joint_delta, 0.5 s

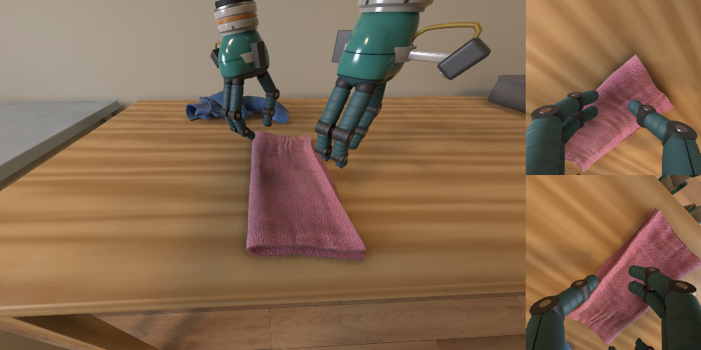R joints 106 40 -96 98 97 -68 -70, 447 -37 92, 1 1 -100, -84 54 -1, 38, tips 0 -28 146, 12 27 146, -12 27 147. L joints 107 49 -107 88 -71 54 21, 523 117 76, 3 -15 -99, 85 -52 11, 38, tips 0 28 146, 12 -27 146, -12 -27 147. Torso joints 468. Base. Head 14 39. Camera 191 21 229, 75 19 -63, 25 -97 0

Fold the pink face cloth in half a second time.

R466446539331522477179500t500501500i500500500m500500500 L505474485437525516658501t500500500i500500500m500500500 B500500500 E500500
